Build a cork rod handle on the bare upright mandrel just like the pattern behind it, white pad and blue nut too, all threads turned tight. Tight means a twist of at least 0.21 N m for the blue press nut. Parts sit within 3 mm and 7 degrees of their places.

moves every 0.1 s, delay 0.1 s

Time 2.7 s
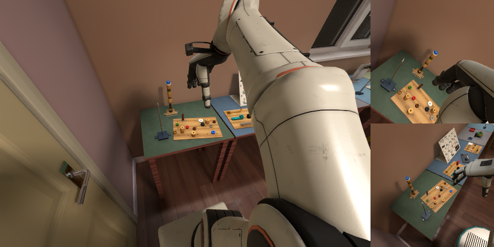C542 R513575379500600500465500594136t521485675i530648677m506649678r482650673l460647646e526535249

hold
Ri499500500m500498500
Ri497500500m500473498r500485502l500497502
Ri494500500m501437479r501441491l502469509
Ri493500499m502423446r502417458l509424494
Rm503446439r503431425l510415454
Rm502478458r502469435l506447436
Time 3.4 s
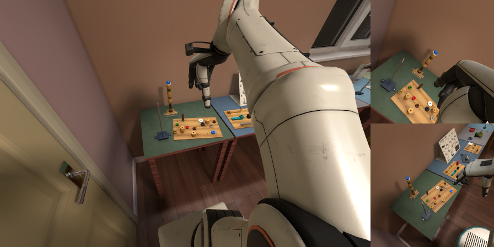C542 R513575379500600500465500594103t521484675i523645677m507572639r484572645l466587649e526535249

Rm501496484l501487452
R500500500m500499491r501500492l500501479
Ri500501500r501501497l501501493
R501502503t500506501i500496500l501500496
R502507508500499500500t500511501i500490500
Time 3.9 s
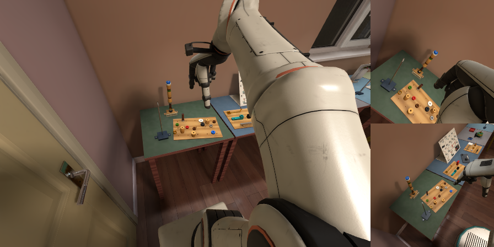C542 R512575379500600500465500594097t521484675i522643678m508562607r486557594l470555587e526535249

R504514515500498501500t500513501i500488500m500500499
R506520522499497501500t500513500i500489500
R507526529499495501500t500512500i500488500
R508531534499493502500t499512500i499488500
R509535535499493502500t500513500i500489500
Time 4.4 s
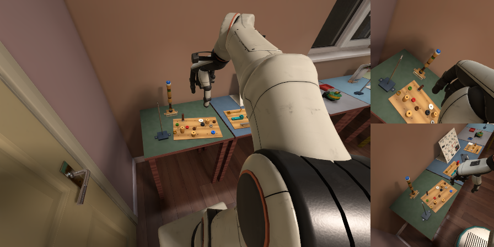C542 R515585390498600498459501591066t522505677i522624678m509562605r486557594l470555585e526533259

R510536536499492502500t500512500i500489494
R510536536499491502500t500510499i500488488
R510537535500491503500t500509494i501488481
R510537533500490503500t500510486i502489485
R510538533499490503500t501508483i502490491
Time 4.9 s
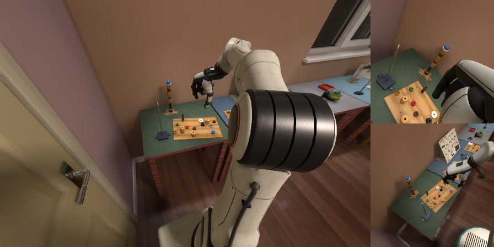C542 R519605409495600494444502583037t522523673i522602662m509562605r486557594l470555585e529533284

R510538532499490503500t500503491i501497497
R511539531499490502500t501505491i500497499
R511540530500490502500
R511541528500490503500i500498500
R512541526499491503500t501503499
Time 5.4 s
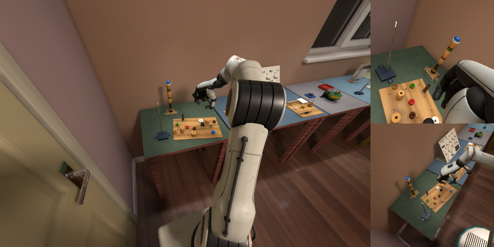C542 R525627427492599489429502570024t523533655i524596656m509561605r486557594l470555585e536543312

R512541526499491502500t501503500
R511542525500492502500
R510543523500493502500t500504499i500496499m500500498r500500499l501501498
R509544520500494502500t500503500i500499500m500501500r499500500l500500499
R508547516500495501500t500503499i500497499l500500499
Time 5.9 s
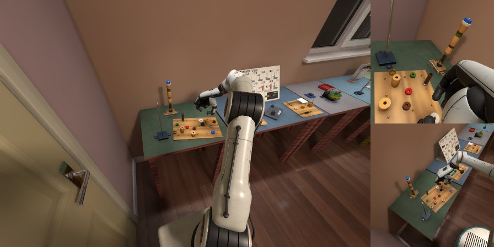C542 R530651440490598484418501557019t524537654i524594656m509561604r486557593l470556584e543563336

R505544510500497500500t500500501i500501500r500500501l500500501
R502540505m500500501
R501530502
R500521500
R500511500
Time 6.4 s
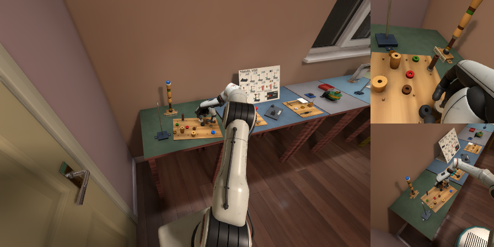C542 R532672445490598483416501554019t524538655i524594656m509562605r486557594l470556585e546579346

R499503499501500500500
hold
R500498499
hold
R498501499
R495504499
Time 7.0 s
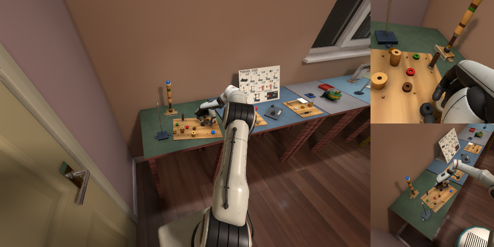C542 R532674445490598484416500554019t524538655i524594656m509562605r486557594l470556585e546580346

R494508500
R495511500
R497511499
R499509498
R500505499
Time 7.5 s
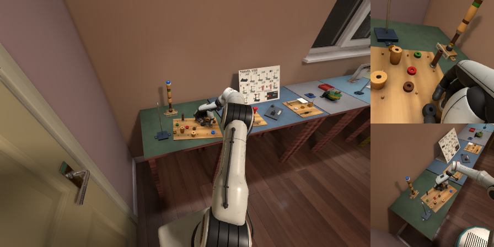C542 R530679445490598483416500554019t524538655i524594656m509562605r486557594l470556585e545581347

hold
hold
hold
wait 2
R499498498
R499497498
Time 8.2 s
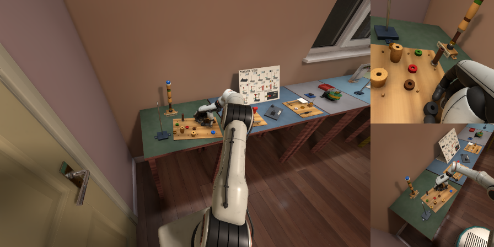C542 R530681445490598484416500554019t524538655i524594656m509562605r486557594l470556585e545582348

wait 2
Rt501501499
Rt500506500i500496501
hold
Rt500504500i500495500
Ri501494500
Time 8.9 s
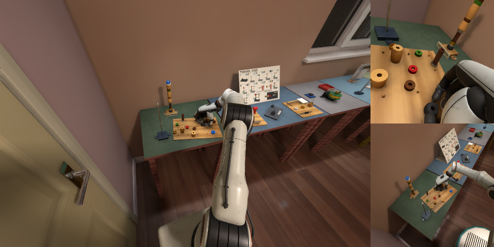C542 R530680445490598484416500554013t524542655i524592657m509562605r486557594l470556585e545581347

Rt501501500i501494500
Rt500497500i500499500
Rt500500499i500499498m500500499r500500499l501500499
Rt500504497i500497497m500500496r500500496l501500496
Rt501507497i501493497m500500495
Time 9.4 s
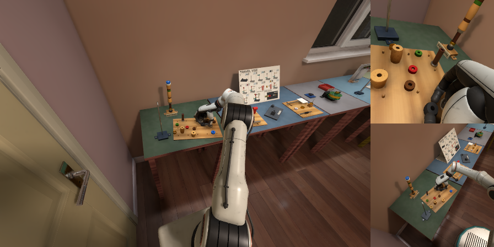C542 R530680445490598484416500554012t524542655i525588657m509562605r486557594l470556585e545581347

Rm500500495r500500496l501501496
R499495499t501506498m500500495r500500496l501501496
R499489499t501505499i501494498m500500496r500500496
R495480497t500504499i500496499m500500496r500501496l500501497
R490471495500501500500t500503499i500497499m500500496r499501496l500501497
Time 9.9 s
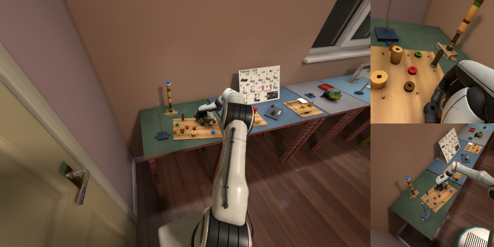C542 R530678445490598484416500554011t524542654i525587656m509562597r486557587l470557578e545580347

R482463493500503500500m500501497
R475459491500505500500m500501499r499502499
R469457489500506500500t501504499i501496499r500502499
R468457488500507500500t501505498i501496498m500501499r500502498l500501499
R467458487500508500500t501506498i501495498m500501497r500501497l500501498
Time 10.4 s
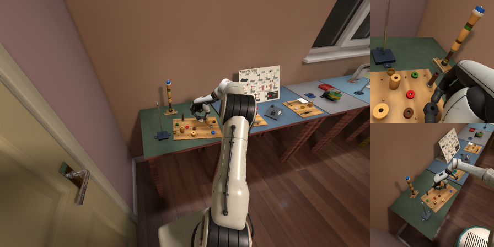C542 R519659441488598485420500560011t524542655i525587657m509563593r486559583l470558575e539565338

R468458487500508500500r499501497l500501498
R468458488500508500500t501507497i501494497m500500498
R468459488500508501500m500500498
R467459488500508501500r500501499l500500499
R468458488499509500500t501507498
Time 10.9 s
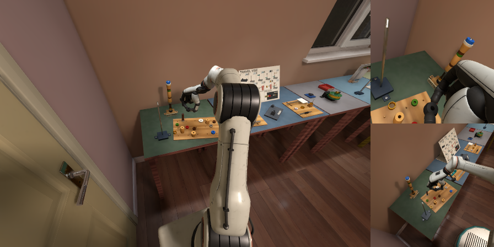C542 R501637435486598487430500572012t524542655i525587657m509564590r485560580l469559573e531549323

R468458487499508500500
R468458487500507500500
R465461487500507500500
R462465486500506500500
R461474486500504500500
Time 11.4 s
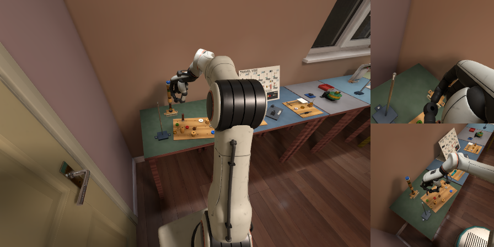C542 R483615428484598488442500582012t524542655i525587657m509564589r486561580l468559572e524541309

R461484486500502501500
R468494488500501501500
R479500492
R489500495
R496500497
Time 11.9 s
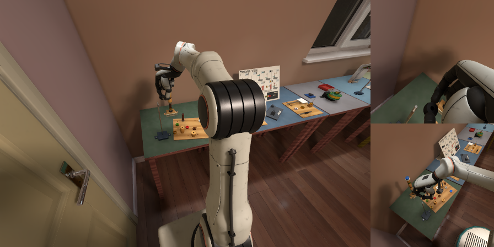C542 R465608422484598489446501584012t524542655i525587657m509564589r486561580l468559572e520539303

hold
hold
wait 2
R501499499
R502499499
hold
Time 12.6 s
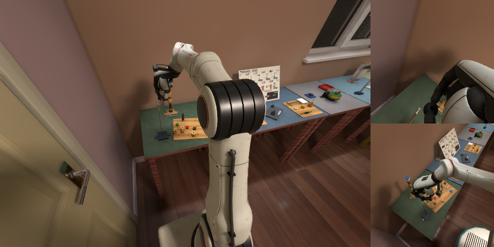C542 R464608422483598489446500584012t524542655i525587657m509564589r486561580l468559572e520538303

hold
hold
R500500499
R498500498
R496500496
R495500496501501500500
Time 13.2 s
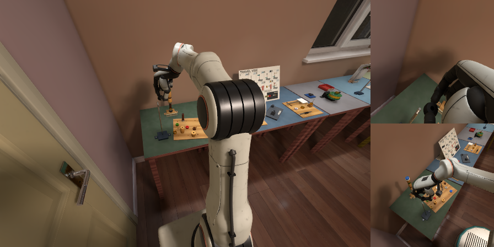C542 R463608421483598489446500584012t524542655i525587657m509564589r486561580l468559572e520538302

R495500496
R496500496
R497500497
R496500497
R496501496
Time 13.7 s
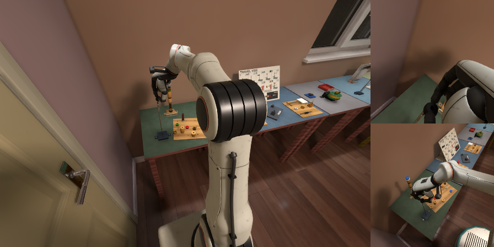C542 R461609420483598490447500585012t524542655i525587657m509564589r486561580l468559572e519538301

R497502497
R499503498
R500504499
R501505499
R501505499
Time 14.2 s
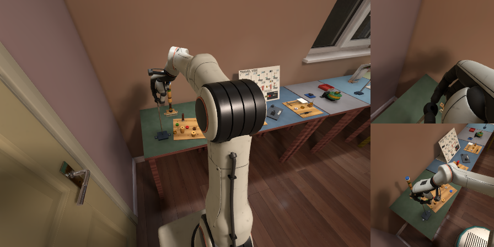C542 R459611419483598490447500585012t524542655i525587656m509564589r486561580l468559572e519538301

R501504499
hold
hold
hold
hold
R501505499498500504500
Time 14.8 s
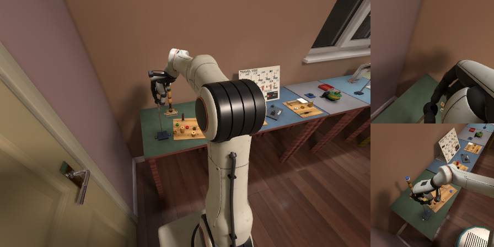C542 R459612419483598490447500585012t524542655i525587656m509564589r486561580l468559572e519538301

R502513499495500508500
R502521500493500510500
R502525500493500511500
R501532499496500508500
R501538499
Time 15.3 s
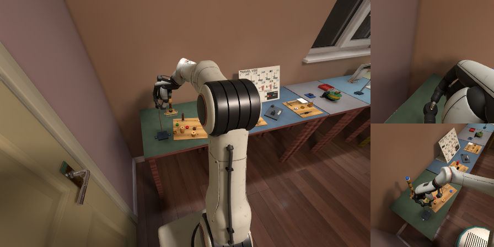C542 R459622419469593480447500585012t524542655i525587656m509564589r486561580l468559572e520540306

R500541499
R500543499500500500500
R500544499
R500544499
R500544499
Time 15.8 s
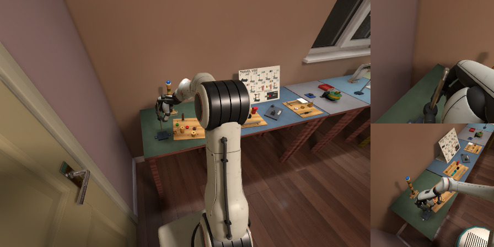C542 R459646419468593480446500584012t524542655i525587656m509564589r486561580l468559572e519544313

R500544499
R500543499
R500541499
R500537499
R500528499
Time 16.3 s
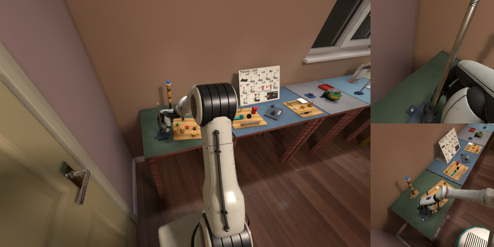C542 R459670419468593479446500584012t524542655i525587656m509564589r486561580l468559572e517550323

R500519499
R500511500
hold
R500500499
hold
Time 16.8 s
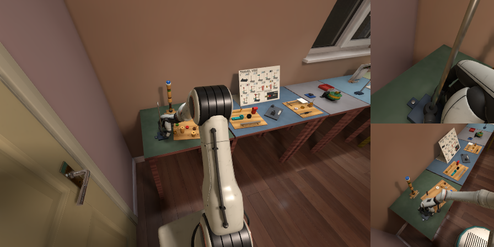C542 R459678419468593480447500585012t524542655i525587656m509564589r486561580l468559572e516554328

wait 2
R500500500t500506498i500496499
Rt500502499i500499499
Rt500499500i500501500
R501499500t500498500i500502500
R505496503t500498500i500503500
R511492506t500497500i500503500
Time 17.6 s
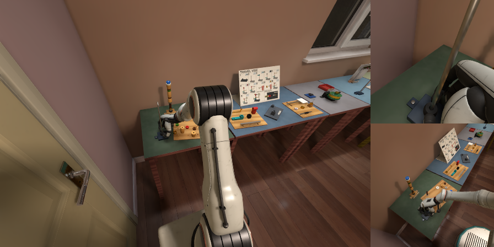C542 R459678419468593480447500585014t524541655i525588656m509564589r486561580l468559572e516554328

R518487511500501500500t500496500i499506500m500499505r500499502l500499502
R523485516t500498500m500498510r500499505l501497508
R528483523500502500500i499504500m500497511r500498505l501499506
R532483528499504500500m500500509r500498509l501499503
R533484532499504500500m500501506r500498507l502498504
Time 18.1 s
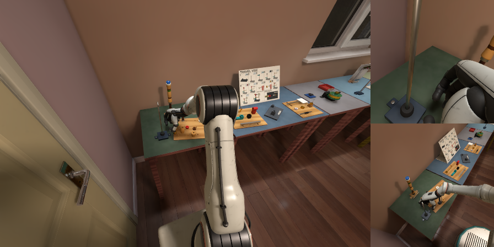C542 R471671429468593481449500586019t524537655i524595656m509561600r486559585l469557579e521555329

R532486534500504500500m500501504r500499507
R532488535501505500500r500500503l501500505
R530489534501504500500r500500502l500500502
R527489531500503500500m500500501l500501502
R522491525500503500500
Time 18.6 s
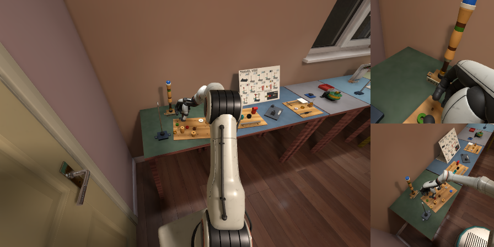C542 R488664448466592482455501590020t524538655i524595656m509562605r486557593l470555584e527562336

R516493518
R510496511
R505498505
hold
hold
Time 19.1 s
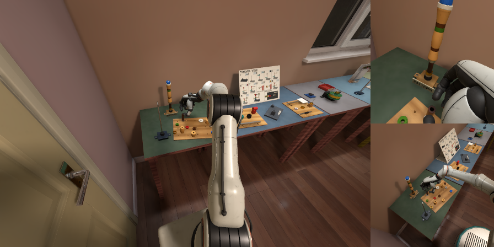C542 R494662455465592483457501590020t524538655i524595656m509562605r486557594l470556585e530568341

hold
hold
hold
R499498499
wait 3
R499503502
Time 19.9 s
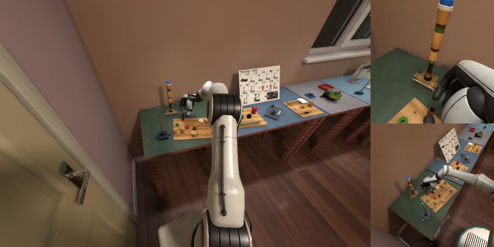C542 R494662455466592483457501590020t524538655i524595656m509562605r486557594l470556585e530568341

R498508505
R498514505
R498518503
R499520501501500500500
R500521500
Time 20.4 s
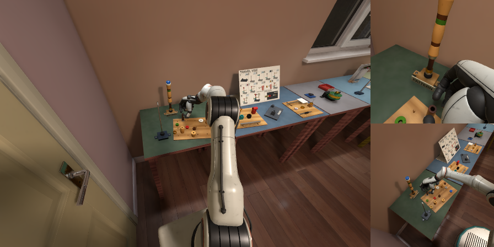C542 R493669458466592483457501590020t524538655i524595656m509562605r486557594l470556585e530572344

R500519499
R500518498
R500513499
R500508499
R500503499
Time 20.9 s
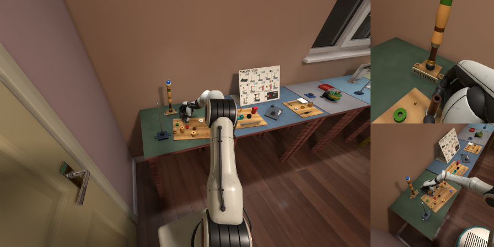C542 R493679458466592483457500590020t524538655i524595656m509562605r486557594l470556585e530576347

hold
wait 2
Rt500503499i500497500
Rt500505499i501495500
hold
Rt500503500i501495500
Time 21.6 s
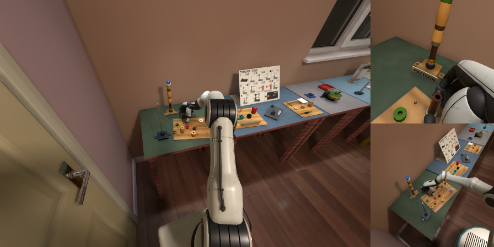C542 R493679458466592484457500590014t524541654i525592656m509562605r486557594l470556585e530576347

Ri500495500
Rt500502500i500495500
Rt500502500i500495500
Rt500503500i501495500
Rt500504500i501495500
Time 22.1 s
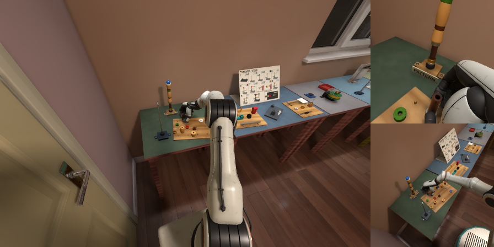C542 R493679458466593484457500590008t524544654i525585657m509562605r486557594l470556585e530576347

Rt500504500i501495500
Rt500500499i500499499
Rt500502499i500497498m500500498r500500499l501500499
Rt501504498i501495497m500499495r500500496l501500496
Rt501505498
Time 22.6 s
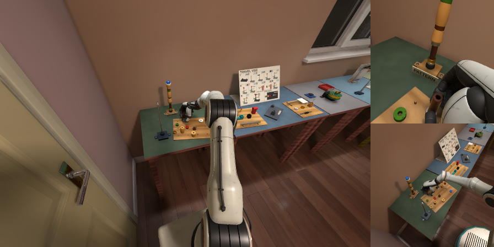C542 R493679458466593484457500590005t524546654i526582656m509562604r486557593l470556584e530576347

Rt501507498i501494498m500500495r500500496l501501496
R500493499m500500495r500500496l501501496
R499486498r500500496
R497475496i501494497m500500496r500501496l500501497
R493467492500499499500m500500496r500501496l500501497
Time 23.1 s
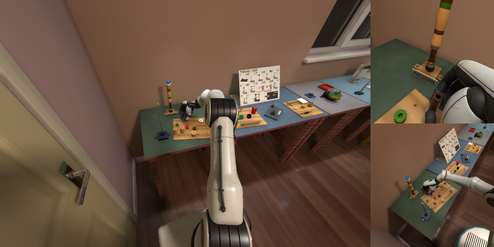C542 R493675457466593484457500590003t525547654i526581657m509561596r486557586l470557578e530575346

R489458487500498499500
R485455482500498500500m500501496r499501496l500501497
R482453480500497500500
R481452479
R481452478499497500500m500502498r500502498l500501499
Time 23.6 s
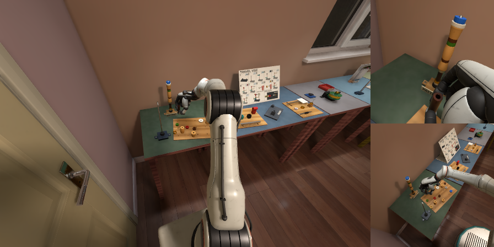C542 R485652449467593484455499589003t525547654i526581657m509562590r486558581l469559573e527561336

R481451478499496500500
R482453479499496500500
R482452479499497500500
R481452478499497500500
R481453478499497500500
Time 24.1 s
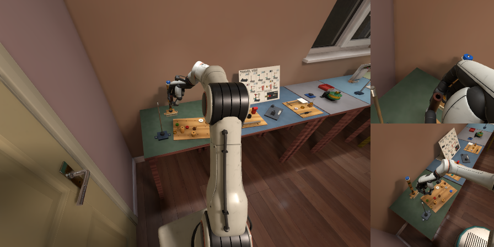C542 R475627438468593482450500587004t525547654i526581657m509564589r486560580l469560572e524549323

R479456476499497500500
R476460473
R474473471499498500500
R475485471
R481495478
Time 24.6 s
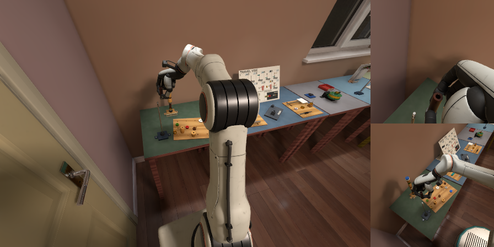C542 R463607424469593480447500585004t525547654i526581657m509564589r486560580l469560572e521542310

R488499485500499501500
R494501492
hold
hold
hold
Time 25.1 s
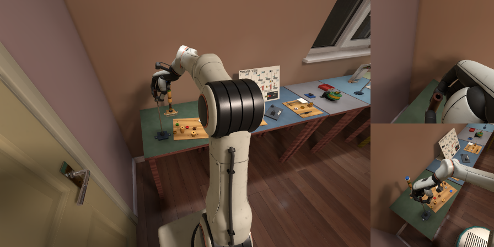C542 R458607418469593480447500584004t525547654i526581657m509564589r486560580l469560572e520539304

hold
hold
R502499499
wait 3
R501500500
R501502501
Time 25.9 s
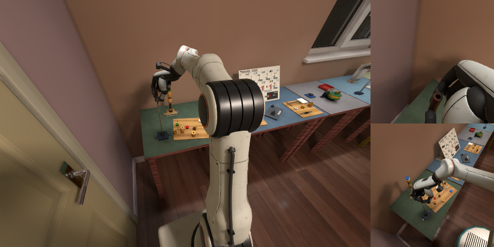C542 R458607418468593480446500584004t525547654i526581657m509564589r486560580l469560572e520539304

R501504501
R501505500
R501505499
R500504499
R500503499
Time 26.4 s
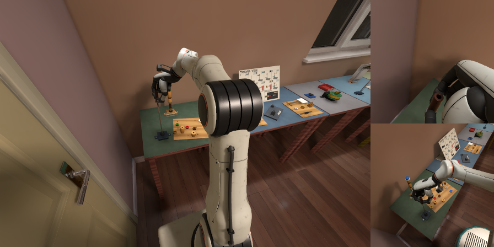C542 R459610419468593480446500584004t525547654i526581657m509564589r486560580l469560572e520540305

hold
R501500499
hold
hold
R501504499501500500500
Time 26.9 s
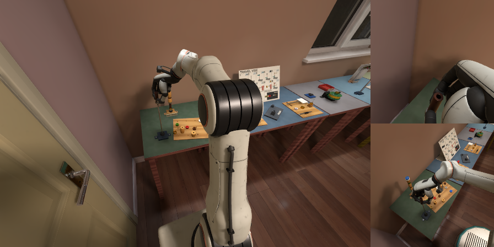C542 R458611419468593480446500584004t525547654i526581657m509564589r486560580l469560572e520540305

R501511499502500500500
R500520498503500500500
R500527499503500500500
R501534499502500500500
R501538499
